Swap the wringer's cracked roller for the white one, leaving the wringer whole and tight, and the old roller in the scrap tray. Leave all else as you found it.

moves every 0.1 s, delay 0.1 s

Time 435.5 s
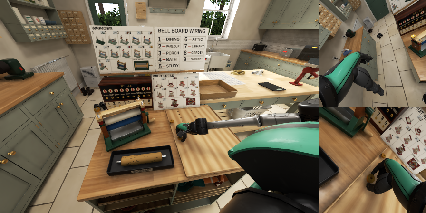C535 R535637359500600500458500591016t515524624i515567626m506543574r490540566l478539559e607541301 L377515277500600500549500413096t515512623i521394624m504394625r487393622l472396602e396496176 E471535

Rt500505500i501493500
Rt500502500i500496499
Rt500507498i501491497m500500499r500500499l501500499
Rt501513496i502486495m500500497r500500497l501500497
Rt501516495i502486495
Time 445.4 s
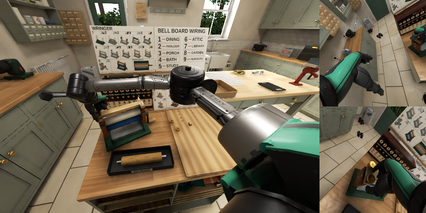C535 R427584351500600500469500595032t515514624i515579626m506544574r490540566l479539559e520532326 L377515277500600500549500413096t515512623i521394624m504394625r487393622l472396602e396496176 E471535

R500499500500473500500
R501500500500466500500
R501499500500464501500
R501499500500464501500
R501500500500466501500
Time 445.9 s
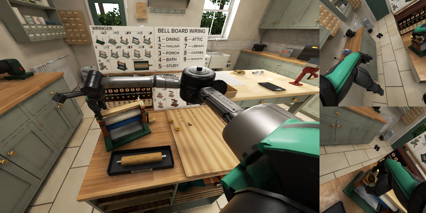C535 R426584351501600500422501563032t515514624i515579626m506544574r490541566l479539559e531534329 L377515277500600500549500413096t515512623i521394624m504394625r487393622l472396602e396496176 E471535

R501499500500479501500
R502498499500492500500
R508498494
R515499493
R519500500
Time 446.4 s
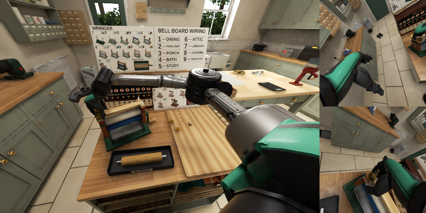C535 R429584349500600500411500546032t515514624i515579626m506544574r490541566l479539559e534535330 L377515277500600500549500413096t515512623i521394624m504394625r487393622l472396602e397496176 E471535

R520500505
R520500503i500494499
R518500495i500492499
R512500485i501491499
R504500478i501492500
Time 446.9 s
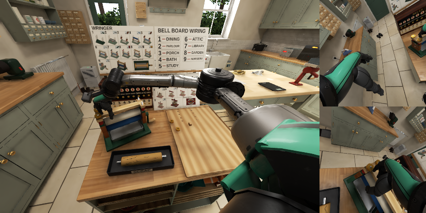C535 R438584349500600500412500547033t515514624i514580625m506544574r490541566l479539559e544535331 L377515277500600500549500413096t515512623i521394624m504394625r487393622l472396602e396496176 E471535

R492500479
R482500484i501500501
R479500495i500503501
R483501505i500504500
R493500515
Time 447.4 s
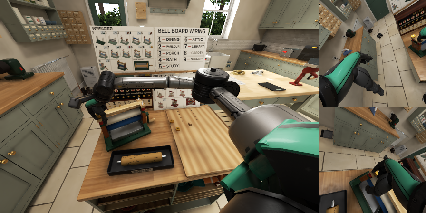C535 R432584342501600500412501547031t515514624i515576625m506544574r490541566l479539559e540535331 L377515277500600500549500413096t515512623i521394624m504394625r487393622l472396602e397496176 E471535

R503500521i499504500
R510500522i498504500
R516500521
R520500510i497493500
R520500497i499490500
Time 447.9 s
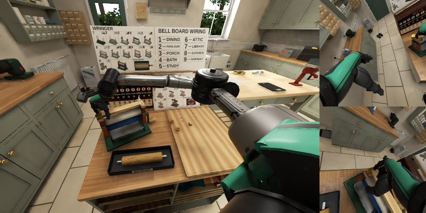C535 R436584350500600500411501546035t515514624i514584625m506544574r490541566l479539559e542535331 L377515277500600500549500413096t515512623i521394624m504394625r487393622l472396602e397496176 E471535

R513499485i500492500
R504499479i501494500
R492499479500500500500i501499500
R483500485
R480501495i501502500
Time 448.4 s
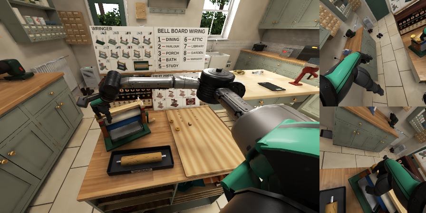C535 R435584342500600500412500547030t515514624i515575625m506543574r490541566l479539559e542535332 L377515277500600500549500413096t515512623i521394624m504394625r487393622l472396602e396496176 E471535

R483501506i500504500
R492500515
R502500522i499505500
R511500523
R517500521i497500500
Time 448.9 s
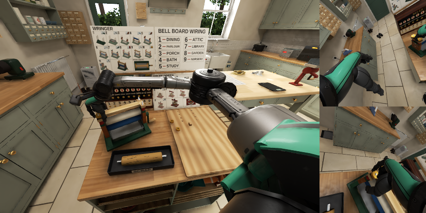C535 R432584348500600500411500546036t515515624i517587625m506544574r490541566l479539559e539536332 L377515277500600500549500413096t515512623i521394624m504394625r487393622l472396602e397496177 E471535

R520500510i497493500
R519500497i498490500
R513499485i500492500
R504499479i501494500
R492499480i501498500
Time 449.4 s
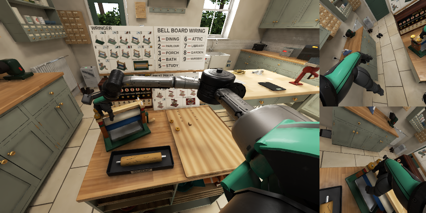C535 R438584345500600500412500547031t515514624i514577625m506543574r490541566l479539559e545536331 L377515277500600500549500413096t515512623i521394624m504394625r487393622l472396602e396496176 E471535

R482500485i501500500
R480501495i501502500
R483501506i501504501
R493500515i500503500
R502499521i499505500
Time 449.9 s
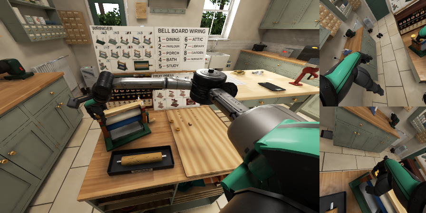C535 R431584344500600499411501546030t515515624i517576626m506544574r490541566l479539559e538536331 L377515277500600500549500413096t515512623i521394624m504394625r487393622l472396602e397496176 E471535

R510500523i498505500
R516500522i498501500
R520500511i497494500
R520500497i498491500
R514499485i499490500
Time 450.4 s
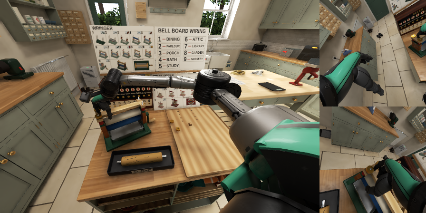C535 R437585349500600500412500547035t515514624i514584625m506544574r490541566l479539559e544536331 L377515277500600500549500413096t515512623i521394624m504394625r487393622l472396602e396496175 E471535

R504499479i500492500
R492499479i501495500
R482500484i501498500
R480501495i501501500m500500501
R484501506i500503500
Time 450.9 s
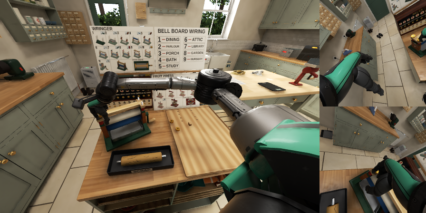C535 R433584342500600500412500547030t515514624i515576625m506543574r490541566l479539559e540536331 L377515277500600500549500413096t515512623i521394624m504394625r487393622l472396602e397496176 E471535

R493500515i500503500
R501499520i499506500
R504499518i499507500
Ri498506500
Ri497499500
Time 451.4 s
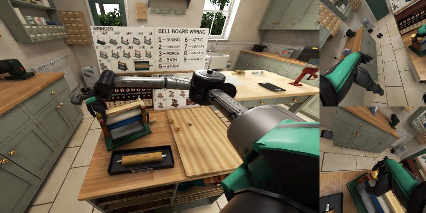C535 R431584347500600499411500546035t515515624i517585625m506543574r490541566l479539559e538536331 L377515277500600500549500413096t515512623i521394624m504394625r487393622l472396602e397496177 E471535

Ri497496500
Ri497494500
Ri498492500
Ri499490500
Ri500489499
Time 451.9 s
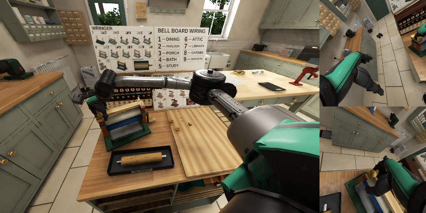C535 R431584348500600500411500546036t515514624i513586625m506543574r490541566l479539559e538536331 L377515277500600500549500413096t515512623i521394624m504394625r487393622l472396602e397496176 E471535

Ri501488499
R504500501i502487499
R509499505i502487499
R515499508i502486499
R518499504i501485499
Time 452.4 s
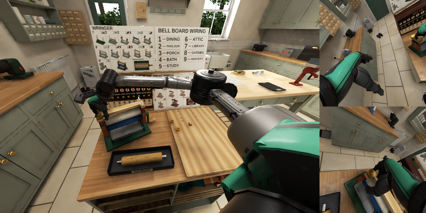C535 R434584350500600500412500547034t515514624i514583625m506543574r490541566l479539559e541536331 L377515277500600500549500413096t515512623i521394624m504394625r487393622l472396602e397496176 E471535

R518499495i502486499
R513499485i502489499
R506499479i502495500
R494500481i500506501
R485500486i499509501
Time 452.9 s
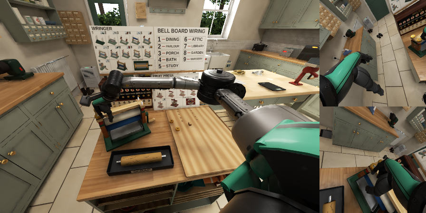C535 R437584344500600500412500547028t515514624i516571624m506543574r490541566l479539559e544536332 L377515277500600500549500413096t515512623i521394624m504394625r487393622l472396602e396496176 E471535

R481500495i499508501
R484500504i499505500
R492500514
R499500520i499508500
R503500519i498507500
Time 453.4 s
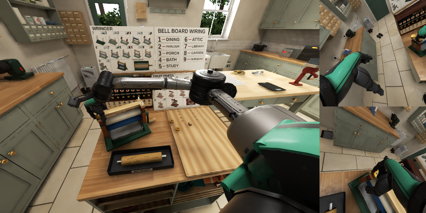C535 R431584345500600499411500546031t515515624i518577625m506543574r490541566l479539559e538536331 L377515277500600500549500413096t515512623i521394624m504394625r487393622l472396602e397496177 E471535

Ri497506500
Ri497499500
Ri497496500
Ri498494500
Ri499492500
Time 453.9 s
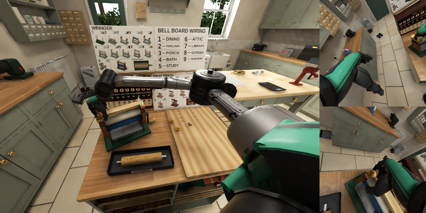C535 R431584348500600499411500546036t515514624i514587625m506543574r490541566l479539559e538536330 L377515277500600500549500413096t515512623i521394624m504394625r487393622l472396602e396496176 E471535

Ri500490500
Ri501489500
Ri501488500
Ri501487500
R505500501i501487500
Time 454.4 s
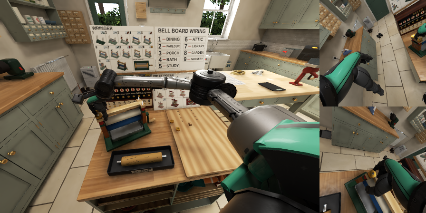C535 R431584348500600500412500547035t515514624i514585625m506543574r490541566l479539559e538536331 L377515277500600500549500413096t515512623i521394624m504394625r487393622l472396602e397496176 E471535

R507500502i502486500
R509501503i502485499
R509501502i502484499
R509501501i502483499
R509500499i502483499
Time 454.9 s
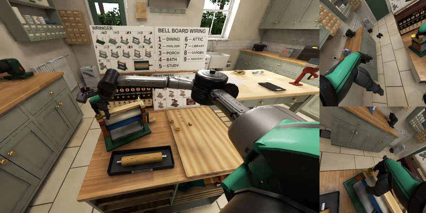C535 R433584350500600500412500547034t515514624i514583625m506543574r490541566l479539559e540536331 L377515277500600500549500413096t515512623i521394624m504394625r487393622l472396602e397496176 E471535

R508500496i503484498
R507500494
R505500493i503492499
R503500493i502498500
R503501493i501503501
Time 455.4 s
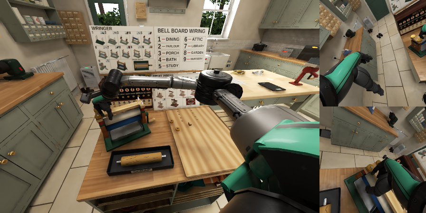C535 R437584348500600500412500547025t515515624i517566624m506543574r490541566l479539559e543536331 L377515277500600500549500413096t515512623i521394624m504394625r487393622l472396602e396496176 E471535

R503501494i500506501
R502500495i499508501
R500500495i499509501
R499500494i498510501
R497500494i499510501
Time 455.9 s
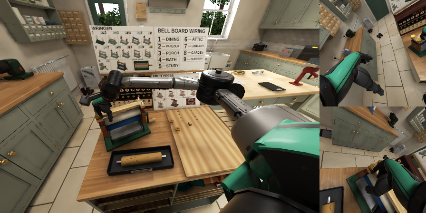C535 R438584346500600500412500547028t515515624i516572625m506543574r490541566l479539559e544536331 L377515277500600500549500413096t515512623i521394624m504394625r487393622l472396602e396496176 E471535

R495500494i499510501
R494500494i500511500
R493501495i500512500
R493501497i500512500
R493501499i499513500
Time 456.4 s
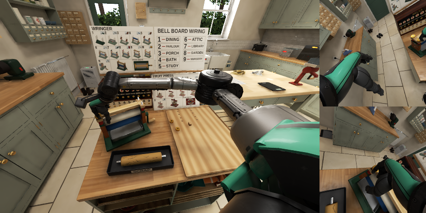C535 R436584343500600500412500547030t515514624i516575625m506543574r490541566l479539559e542536332 L377515277500600500549500413096t515512623i521394624m504394625r487393622l472396602e396496176 E471535

R493501501i499513500
R492501501i499514500
R493500503i498514500
R494500505i498512500
R495500506i498507500
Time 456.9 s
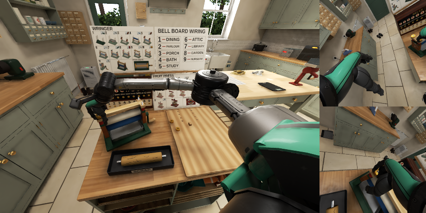C535 R433585342500600500411500546035t515514624i516586625m506543574r490541566l479539559e540536331 L377515277500600500549500413096t515512623i521394624m504394625r487393622l472396602e397496176 E471535

R497500507i498503500
R499499508i498499500
R500499507i499495500
R501500506i499493500
R503500507i499492500
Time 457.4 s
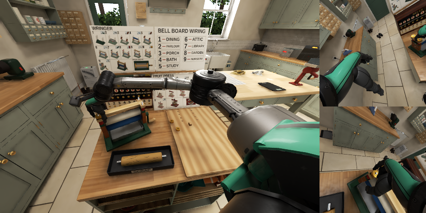C535 R431585345500600499411500546037t515514624i515588625m506543574r490541566l479539559e538536331 L377515277500600500549500413096t515512623i521394624m504394625r487393622l472396602e397496176 E471535

R504500508i499491500
R505500509i499490500
R506500509i499489499
R508500508i499487499
R509500508i499486499
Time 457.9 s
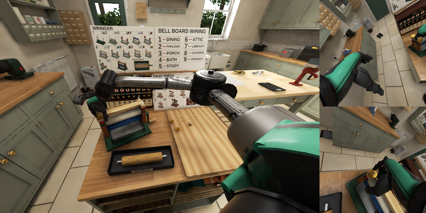C535 R432585348500600500411500546036t515514624i516587625m506543574r490541566l479539559e540537331 L377515277500600500549500413096t515512623i521394624m504394625r487393622l472396602e397496176 E471535

R510500507i499484499
R511500505i499482499
R511500502i500480499
R508500497i502483499
R506499494i502487499
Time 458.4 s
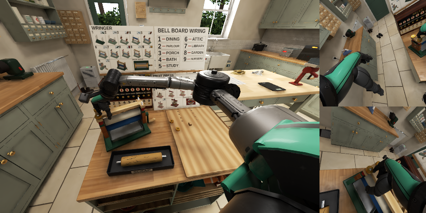C535 R435585350500600500412500547030t515514624i514576625m506543574r490541566l479539559e541537331 L377515277500600500549500413096t515512623i521394624m504394625r487393622l472396602e396496175 E471535

R504499493
R503500493i501498500
R503501495i500503500
R503501495i500505501
R501500495i500507501
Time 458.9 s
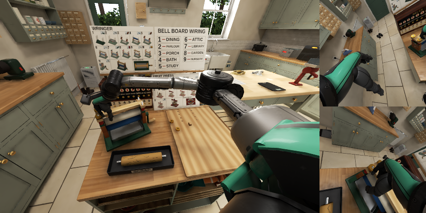C535 R438585347500600500412500547027t515515624i515569624m506543574r490541566l479539559e544537331 L377515277500600500549500413096t515512623i521394624m504394625r487393622l472396602e396496176 E471535

R500500494i500508501
R499500493i500509501
R497500494i500509501
R495500496i500509501
R494500496i500510500
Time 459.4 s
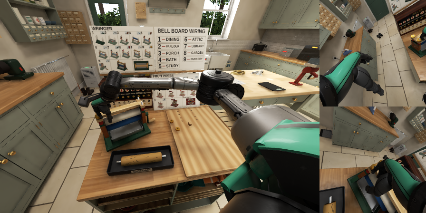C535 R437584345500600500412500547029t515515624i515573625m506543574r490541566l479539559e544536332 L377515277500600500549500413096t515512623i521394624m504394625r487393622l472396602e396496176 E471535

R493501496i500512500
R492501497i500513500
R491502499i500515501
R491501501i499516501
R492500504i499517500
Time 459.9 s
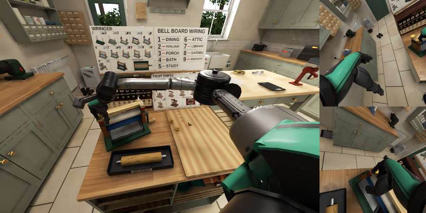C535 R434585343500600500411500546029t515514624i516573625m506543574r490541566l479539559e541537332 L377515277500600500549500413096t515512623i521394624m504394625r487393622l472396602e396496177 E471535

R493500506i498518500
R493500508i498519500
R494501510i497519499
R497501511
R499501512i496513499
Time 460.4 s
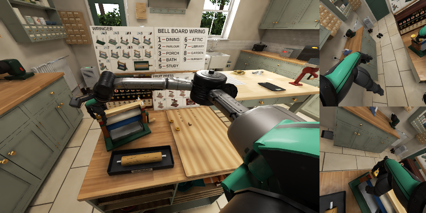C535 R432584344500600499411500545032t515514624i517579625m506543574r490541566l479539559e539537332 L377515277500600500549500413096t515512623i521394624m504394625r487393622l472396602e396496177 E471535

R501501514
R502501515i495513499
R499501502500501500500
Ri493513498
hold
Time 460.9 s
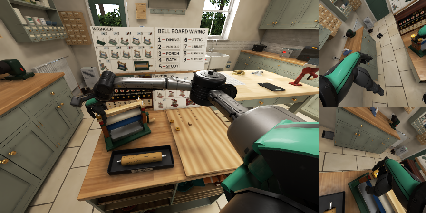C535 R431584344500600500410500545037t515514624i514589625m506543574r490541566l479539559e539537332 L377515277500600500549500413096t515512623i521394624m504394625r487393622l472396602e396496177 E471535

Ri500494500
Ri502489501
Ri503487501
Ri503486501
Ri502486500
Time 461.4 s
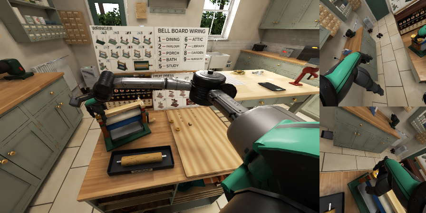C535 R431584344500600499411500546036t515514624i515586625m506543574r490541566l479539559e539537331 L377515277500600500549500413096t515512623i521394624m504394625r487393622l472396602e397496176 E471535

Ri501487500
Ri501487500
Ri500486500
hold
R503499499500501499500i500486499
